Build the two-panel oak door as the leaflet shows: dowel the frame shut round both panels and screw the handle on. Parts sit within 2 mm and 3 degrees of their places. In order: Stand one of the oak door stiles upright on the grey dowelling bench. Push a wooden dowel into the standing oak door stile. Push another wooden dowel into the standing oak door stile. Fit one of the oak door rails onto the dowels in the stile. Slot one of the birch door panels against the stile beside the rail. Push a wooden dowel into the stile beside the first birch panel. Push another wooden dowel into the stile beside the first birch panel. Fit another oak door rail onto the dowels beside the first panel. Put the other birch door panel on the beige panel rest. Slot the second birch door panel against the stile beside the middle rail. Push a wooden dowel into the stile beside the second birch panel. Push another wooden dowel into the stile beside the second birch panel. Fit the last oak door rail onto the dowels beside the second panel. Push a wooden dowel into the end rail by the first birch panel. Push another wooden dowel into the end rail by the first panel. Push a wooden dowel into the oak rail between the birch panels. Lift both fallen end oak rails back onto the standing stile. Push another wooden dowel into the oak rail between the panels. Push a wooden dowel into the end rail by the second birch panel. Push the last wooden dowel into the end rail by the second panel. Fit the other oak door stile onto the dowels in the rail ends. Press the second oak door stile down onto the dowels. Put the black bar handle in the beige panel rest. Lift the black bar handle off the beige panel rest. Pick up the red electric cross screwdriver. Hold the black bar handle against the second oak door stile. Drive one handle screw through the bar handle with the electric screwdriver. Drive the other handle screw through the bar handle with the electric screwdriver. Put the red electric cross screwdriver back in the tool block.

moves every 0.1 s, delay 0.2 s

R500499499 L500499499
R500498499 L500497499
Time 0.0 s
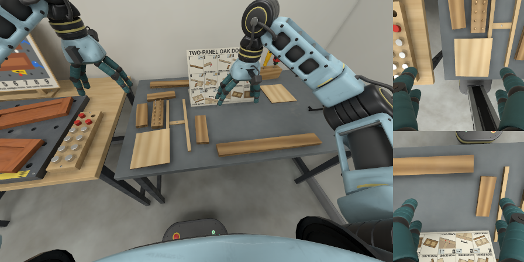C551 R539572346500600500400500490111t519434631i519566631m481566631r481434631e593549301 L433557341500600500600500510111t519566631i519434631m481434631r481566631e399535280

R500492499e499493501 L500492499e501493501
R500484499e499485500 L501485498e501485501
R501476498e499477500 L501476498e501477501
R501470498e498472501 L500469498e503472502
R501468498e498471501 L500467499e503471502
R500468499e498471501 L500469499e503471502
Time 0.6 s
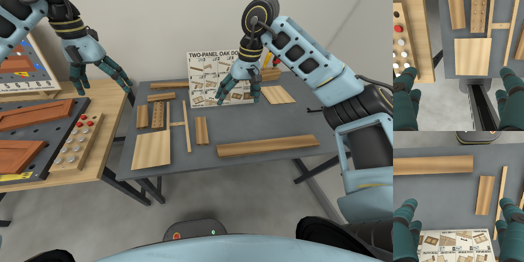C551 R539572346500600500400500490111t519434631i519566631m481566631r481434631e593548301 L433557341500600500600500510111t519566631i519434631m481434631r481566631e400533280

R500471499e498473501 L500472499e502473501
R500474499e498475501 L500475499e501475501
R500474499e499474501 L500474499e501475501
R500473499e499473501 L501473498e501474501
R500473499e499473501 L501473498e501473501
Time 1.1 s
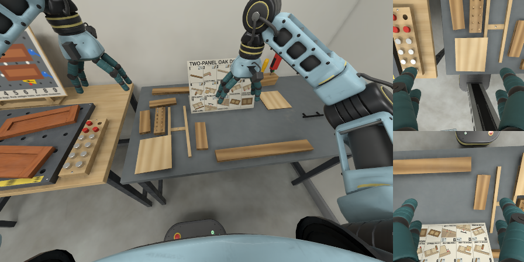C551 R539570346500600500400500490111t519434631i519566631m481566631r481434631e592548301 L433555341500600500600500510111t519566631i519434631m481434631r481566631e400534280

R500473499e499473500 L501473498e501473501
R500474498e499474500 L500474499e501473501
R500478498e500476500 L500478499e500476501
R501485499e500483500 L500485499e500483501
R501493499
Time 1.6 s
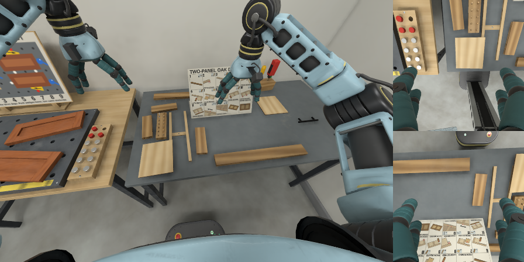C551 R539571346500600500400500490111t519434631i519566631m481566631r481434631e592547301 L433556341500600500600500510111t519566631i519434631m481434631r481566631e400533280

hold
hold
hold
hold
L519517493500488500500t500494500i500506500m500506500r500494500e499496498
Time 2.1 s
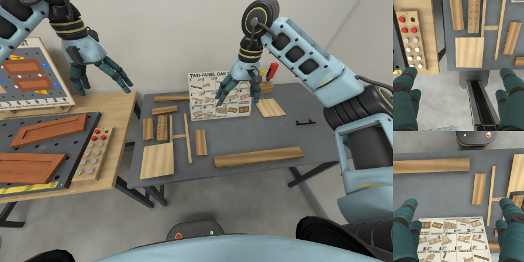C551 R539572346500600500400500490111t519434631i519566631m481566631r481434631e593549301 L433557341500600500600500510111t519566631i519434631m481434631r481566631e399535280

L538537488500475500500t500488500i500512500m500512500r500488500e498499498
L553553483500466500500t500488500i500512500m500512500r500488500e500503501
L558557481500463499500t500489500i500511500m500511500r500489500e505512508
L559558481500462499500t500497501i500505501m500505501r500495501e511514513
L559558482500461499500t500486501i500521501m500521501r500479501e515517516
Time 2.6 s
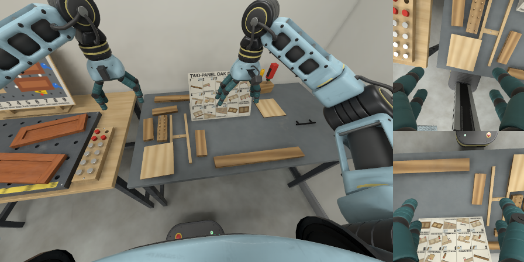C551 R539572346500600500400500490111t519434631i519566631m481566631r481434631e593549301 L445570337499600500593501536092t519554631i519445631m481445631r481555631e399535279

L559558482500461499500t500497500i500504500m500504500r500496500
L559558482500462499500t500486499i500521499m500521499r500479499
L560559481501462499500t500504499i500494499m500494499r500506499
L559559481501462499500i500493499m500493499r500507499
L559558481501462499500
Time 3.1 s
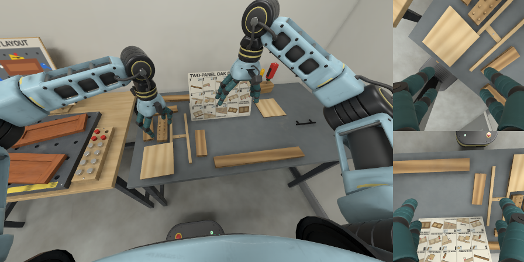C551 R539572346500600500400500490111t519434631i519566631m481566631r481434631e593549301 L469594330499600500560501580062t519541632i519462632m481462632r481538632e406541286

L559558481501462499500
L559558482501462499500
L556555483501464499500
L540539487501474498500
hold
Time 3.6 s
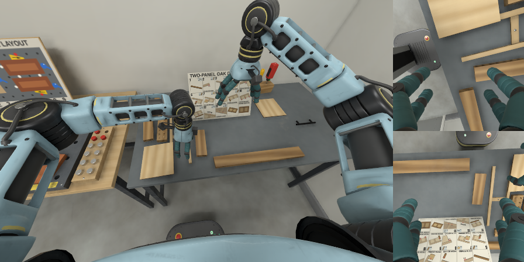C551 R539572346500600500400500490111t519434631i519566631m481566631r481434631e592549301 L494619323498600500509500600079t519548631i519452631m481452631r481548631e422551294

L506507496
hold
hold
L500499499500500500500
hold
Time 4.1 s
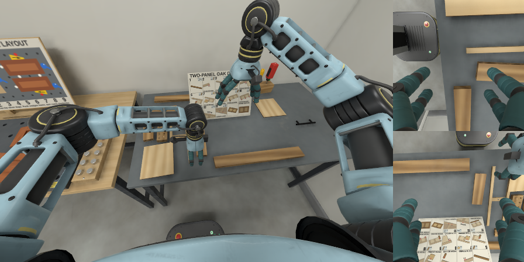C551 R539572346500600500400500490111t519434631i519566631m481566631r481434631e592549301 L501627321500600500491500600079t519548631i519452631m481452631r481548631e430557296

hold
B500498500
B500493500
B501484501
B501475502
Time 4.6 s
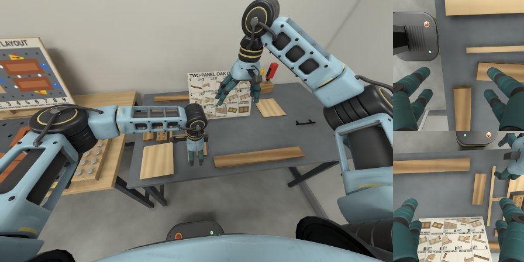C551 R539572346500600500400500490111t519434631i519566631m481566631r481434631e592549301 L502626321500600500491500600079t519548631i519452631m481452631r481548631e430557296

B501467502
B501460502
B502454502
B502448503
B502443503
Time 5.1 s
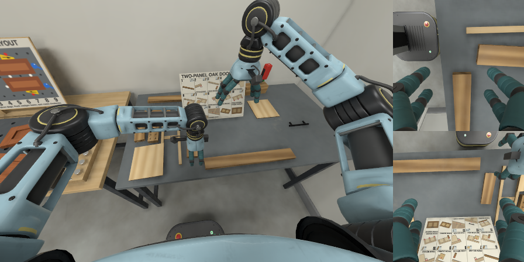C551 R539572346500600500400500490111t519434631i519566631m481566631r481434631e590549301 L502626321500600500491500600079t519548631i519452631m481452631r481548631e428557296

B502440503
B502437503
B502435504
B502435504
B502436503
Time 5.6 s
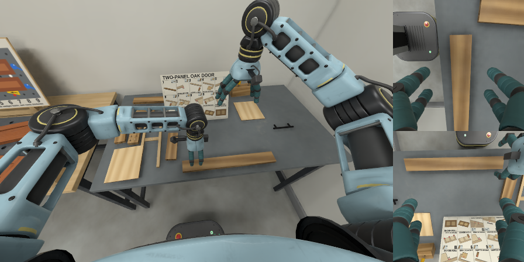C551 R539572346500600500400500490111t519434631i519566631m481566631r481434631e589549301 L502626321500600500491500600079t519548631i519452631m481452631r481548631e427557296

B502438503
B502441503
B502445503
B502450503
B501456503
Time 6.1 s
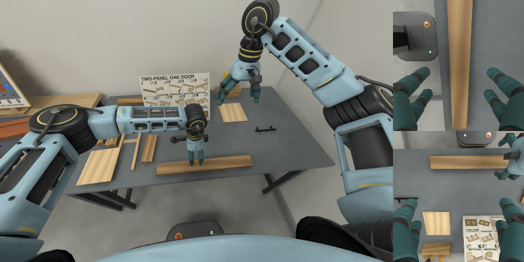C551 R539572346500600500400500490111t519434631i519566631m481566631r481434631e589549301 L501626321500600500491500600079t519548631i519452631m481452631r481548631e427557296

B501463502
B501471501
B501479501
B500488501
hold
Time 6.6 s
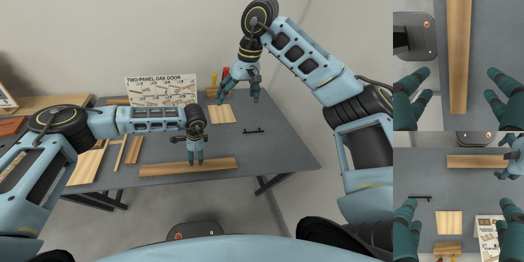C551 R539572346500600500400500490111t519434631i519566631m481566631r481434631e590549301 L501626321500600500491500600079t519548631i519452631m481452631r481548631e428557296

hold
hold
hold
hold
hold
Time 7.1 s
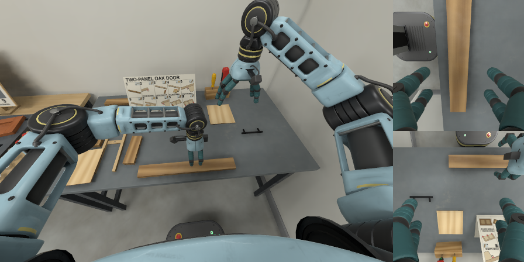C551 R539572346500600500400500490111t519434631i519566631m481566631r481434631e593549301 L501626321500600500491500600079t519548631i519452631m481452631r481548631e431557296

hold
hold
L499516498
L499534498
L500547498
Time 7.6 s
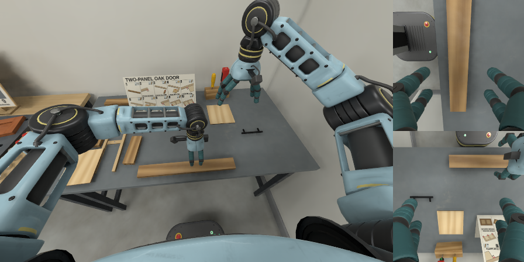C551 R539572346500600500400500490111t519434631i519566631m481566631r481434631e592549301 L501627321500600500491500600079t519548631i519452631m481452631r481548631e430557296

L500548499
L499534498
L499518498
hold
hold
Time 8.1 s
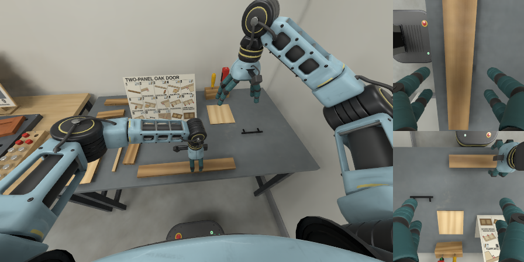C551 R539572346500600500400500490111t519434631i519566631m481566631r481434631e592549301 L502644320500600500491500600079t519548631i519452631m481452631r481548631e433565295

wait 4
L499499498
hold
hold
hold
L500518500
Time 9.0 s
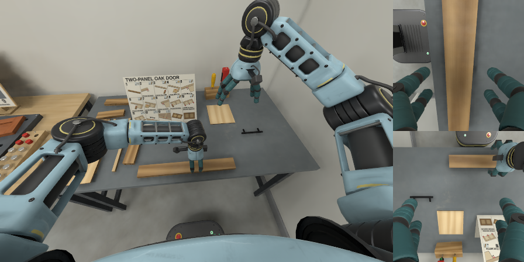C551 R539572346500600500400500490111t519434631i519566631m481566631r481434631e592549301 L502644320500600500491500600079t519548631i519452631m481452631r481548631e433565295

L502536501
L502547501
L502544501
L501530500
L500515499501500499500
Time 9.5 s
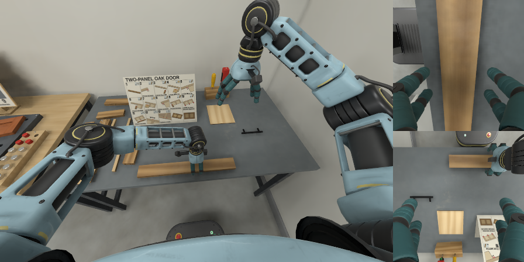C551 R539572346500600500400500490111t519434631i519566631m481566631r481434631e592549301 L502655321499600499491500600079t519548631i519452631m481452631r481548631e436570294

L499505498
hold
hold
hold
Lt500496500i500504500m500504500r500496500
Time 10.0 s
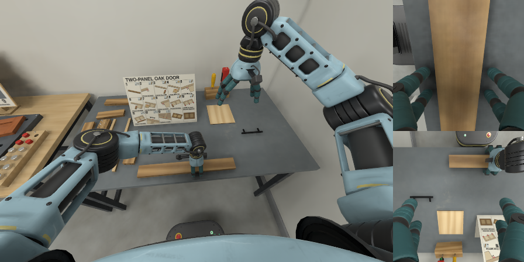C551 R539572346500600500400500490111t519434631i519566631m481566631r481434631e592549301 L502661321500600500491500600079t519548631i519452631m481452631r481548631e438574293

hold
Lt500496500i500504500m500504500r500496500
Lt500496500i500504500m500504500r500496500
Lt500496500i500504500m500504500r500496500
Lt500495500i500504500m500504500r500496500
Lt500495500i500505500m500505500r500495500
Lt500495500i500505500m500505500r500495500
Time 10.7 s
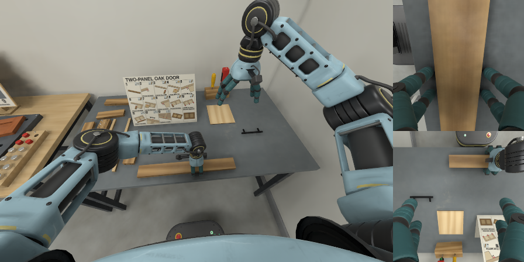C551 R539572346500600500400500490111t519434631i519566631m481566631r481434631e592549301 L502661321500600500491500600068t519542631i519457631m481457631r481543631e438574293

Lt500495500i500505500m500505500r500495500
Lt500495500i500505500m500505500r500495500
Lt500500499i500500499m500500499r500495500
Lt500499500i500501500m500501500r500499500
Lt500488498i500519497m500519497r500482497
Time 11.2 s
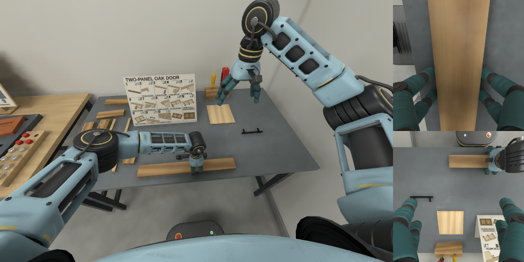C551 R539572346500600500400500490111t519434631i519566631m481566631r481434631e592549301 L502661321500600500491500600057t519536631i519462631m481462631r481536631e438574293

Lt500476494i500536490m500536490r500466490
Lt500468489i500547481m500547481r500455481
Lt500470490
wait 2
R493499500500486500500t500512500i500488500m500488500r500512500e497490501 L500486499e501500501
R487498501500471500500e495481501 L500472499500501500500e494485504
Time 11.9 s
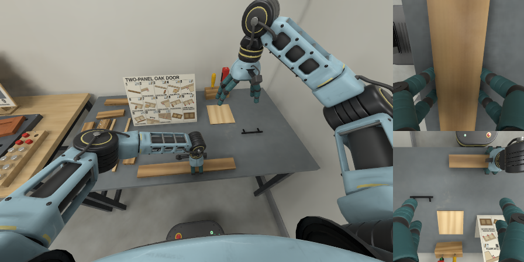C551 R539572346500600500400500490111t519434631i519566631m481566631r481434631e592549301 L502661321500600500491500600052t519533630i519464631m481465631r481533631e438574293

R483497503500461500500t500511500i500489500m500489500r500511500e491472502 L500458499501506500500
R481497503500457500500t500510499i500490499m500490499r500510499e490472501 L499451498502512500500
R481497503501457500500t500511500i500490500m500490500r500510500e489474501 L501449497503521500500
R482497503501457500500t500511500i500489500m500489500r500511500e486480503 L502450496504529501500
R482497503501457500500t500512500i500489500m500489500r500511500 L503452495505536500500
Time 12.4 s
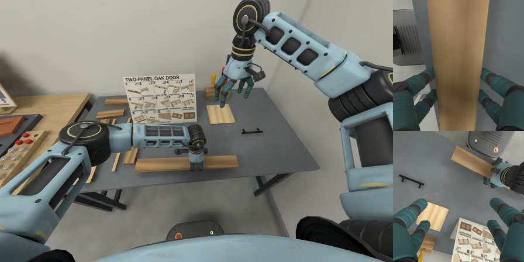C551 R534572347500600499415500448083t519451631i519551631m481551631r481449631e590541301 L503648321501600502500498600052t519533630i519464631m481464631r481533631e435568295

R482497503500456500500t500511500i500489500m500489500r500511500e483492505 L503454496505539500500
R481497503500456500500t500512500i500489500m500489500r500511500e483491504 L503455496505541499500
R481498503500456500500t500505500i500489500m500489500r500511500 L502455496505542498500
R481498503501457500500t500505500i500495500m500495500r500505500 L502455496505542497500
R482498503501457500500t500504500i500495500m500495500r500505500 L502455496505542497500
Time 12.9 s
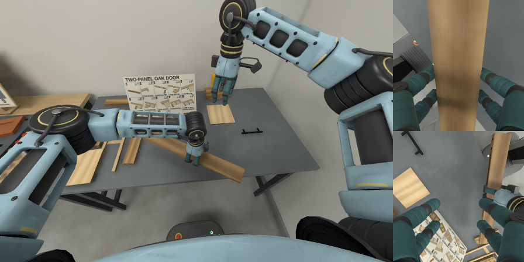C551 R526571350501600499463499407050t519468631i519535632m481535632r481465632e584535303 L504629320505600507550491586052t519532630i519464631m481464631r481533631e430557296

R482497503501457501500t500504499i500495499m500495499r500505499 L502455496504541496500
R482497503500456501500t500511497i500482495m500482495r500518495 L503455496503541496500
R482498503500456500500t500504499i500494499m500494499r500506499 L503456496503541495500
R482498503501456500500t500498501i500502501m500502501r500498501 L503457497503541494500
R482498503501457500500i500507502m500507502r500493502 L500461498503537490500
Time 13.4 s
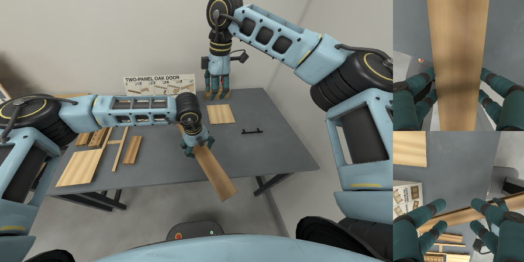C551 R519570352500600500526499403028t519477630i519522630m481522630r481478630e577534305 L506610318516598507590483541052t519532630i519464631m481464631r481533631e424549295

R481497503501457500500 L497466498502532485500
R481497503500457500500 L492476498501523477500
R481498503500457500500 L488485499500514469500
R482499502500457500500 L484494500499507463500
R482501500501459500500 L483498500498502459500
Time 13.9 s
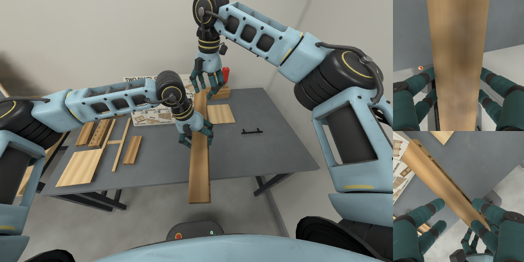C551 R511569354501600500578499438037t519473631i519527631m481527631r481473631e569534306 L505596318538592497592462495052t519532630i519464631m481464631r481533631e415549292

R485507491501464501500 L483501500497500457500
R487516480501472501500 L486503500497499456500
R492528465500482500500 L490504500497499456500
R495535457500490500500 L494504500497499457500
R498528464 L497504501496499457500
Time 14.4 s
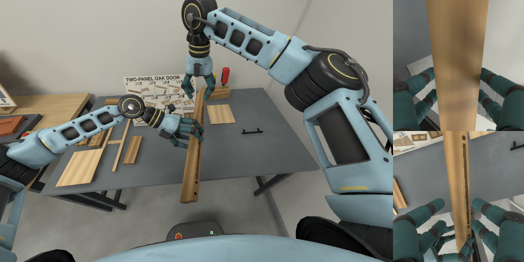C551 R505573351500600501599500486037t519473631i519527631m481527631r481473631e565536307 L501595318583554491554416494051t519532630i519464631m481464631r481533631e397567276

L498504501497499459500
R501505492 L499503500498499470500
R501501497499500500500
hold
hold
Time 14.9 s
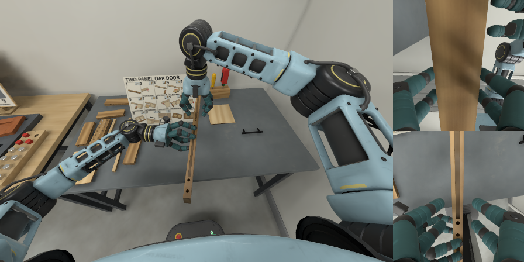C551 R503581341500600501600500492037t519473631i519527631m481527631r481473631e571540307 L499595319600503490503400500051t519532630i519464631m481464631r481532631e398589263

hold
hold
hold
hold
R501499498 L502499498
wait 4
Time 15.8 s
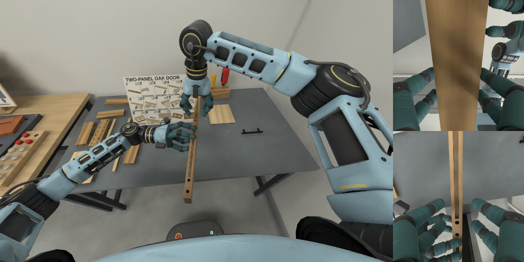C551 R503581341500600500600500492037t519473631i519527631m481527631r481473631e571540307 L500595318600500491500400500051t519532630i519464631m481464631r481532631e399591262

R500508499499500500500 Lt500473492i500546481m500546480r500458482
R500517499499500499500
R500525499
R500525499499500498500
R500518499499500499500
hold
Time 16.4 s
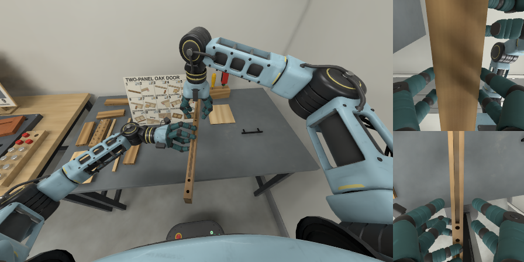C551 R503586341501600499600499492037t519473631i519527631m481527631r481473631e571542308 L500595318600500491500400500051t519532630i519464631m481464631r481533631e399591262

hold
hold
hold
Rt500505500i500495500m500495500r500505500
hold
Rt500505500i500495500m500495500r500505500
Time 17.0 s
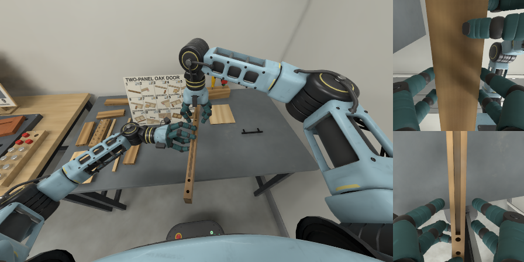C551 R503591341502600498600498492037t519473631i519527631m481527631r481473631e570545308 L500595318600500491500400500051t519532630i519464631m481464631r481533631e399591262

Rt500505500i500495500m500495500r500505500
Rt500505500i500495500m500495500r500505500
Rt500505500i500495500m500495500r500505500
Rt500505500i500495500m500495500r500505500
Rt500505500i500495500m500495500r500505500
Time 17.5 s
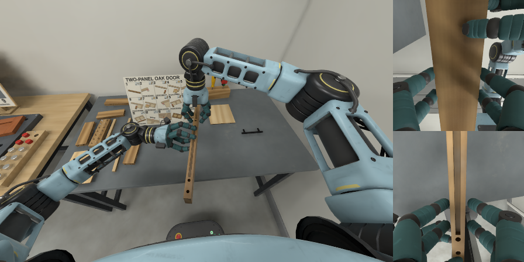C551 R503591341502600498600498492022t519481631i519520631m481520631r481480631e570544308 L500595318600500491500400500051t519532630i519464631m481464631r481533631e399591262

Rt500500499i500495500m500495500r500505500
Rt500506498i500491497m500491497r500509497
Rt500517492i500476488m500476488r500524488
Rt500527485i500464476m500464476r500537475
Rt500528484i500461473m500461473r500540472
Rm500462473r500539473
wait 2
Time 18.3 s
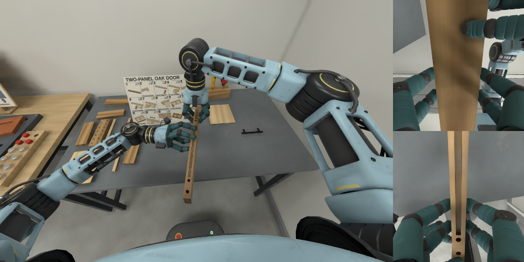C551 R503591341502600498600498492012t519486630i519514631m481514631r481486631e570545308 L500595318600500490500400500052t519532630i519464631m481464631r481533631e399591262

L500500499t500486497i500525494m500525494r500477494
Lt500501500i500501500m500499500r500499500
Lt500502500i500498500m500498500r500502500
Lt500504500i500496500m500497500r500504500
Lt500511500i500491500m500491500r500511500
Lt500513501i500489500m500489500r500513500
Lt500509501i500493500m500492500r500509500
Lt500503500i500499500m500498500
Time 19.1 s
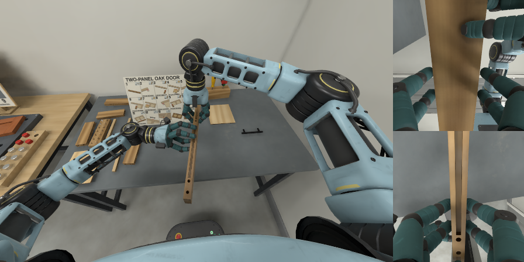C551 R503591341502600499600498492012t519486630i519514631m481514631r481486631e570545308 L500595318600500491500400500067t519541630i519457631m481457631r481540631e399591262

Lm500502500r500501500
Lm500502500
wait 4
L494498499
L480497499500500502500
L470494499500500506500e481482494
L467488497501500512500
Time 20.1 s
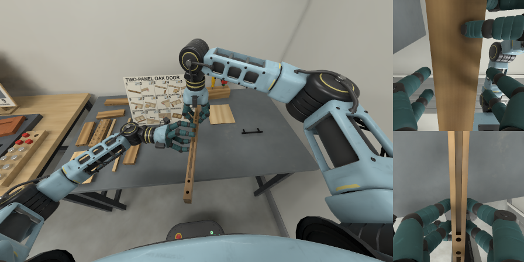C551 R503591341502600499600498492012t519486630i519514631m481514631r481486631e570545308 L498595318600500491500400500076t519546631i519453631m481453631r481546631e398591262

L471481495502500518500
L477474492503500525500
Rt500526486i500461473 L482470490503500530500
L485467489503500533500
L488472491502500528500
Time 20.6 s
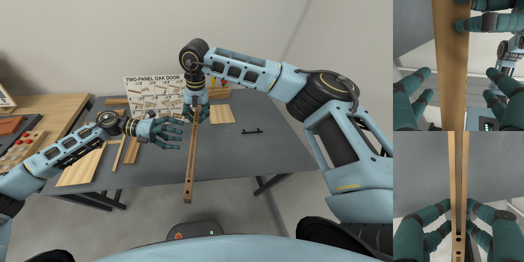C551 R503591341502600499600498492012t519486630i519514631m481514631r481486631e571544308 L486588317596528492528404497076t519546631i519453631m481454631r481546631e387575260

L493482495501500518500
hold
hold
L500499499
hold
